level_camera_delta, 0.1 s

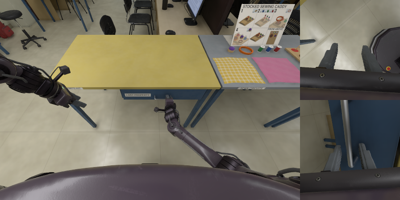R 126 702 497, 0 40 92, -1 -91 40, 34. L -322 451 304, 23 94 25, 72 1 -69, 47. Base. Head 0 55. Camera 740, 0 82 57, 100 0 0

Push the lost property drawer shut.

R500500500500500500505 L500500500 B500500500
